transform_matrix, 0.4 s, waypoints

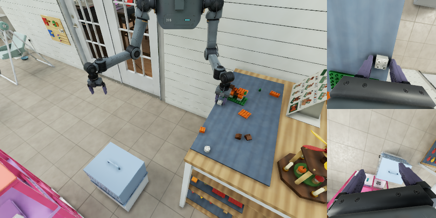R 415 -602 916, 0 0 -100, 0 100 0, 94. L 461 320 888, 0 0 -100, -51 -86 0, 48. Base. Camera 1385 -20 1698, -71 -6 -70, -6 100 -2
right matrix: -1.000 0.000 0.000 0.415 0.000 1.000 0.000 -0.602 0.000 0.000 -1.000 0.916; gripper: 0.094
left matrix: 0.859 -0.512 -0.002 0.461 -0.512 -0.859 0.000 0.320 -0.002 0.001 -1.000 0.888; gripper: 0.048
base: 0.000 0.000 0.000

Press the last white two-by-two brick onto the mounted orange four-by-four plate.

left matrix: 0.859 -0.512 -0.002 0.461 -0.512 -0.859 0.001 0.320 -0.002 0.000 -1.000 0.888; gripper: 0.008
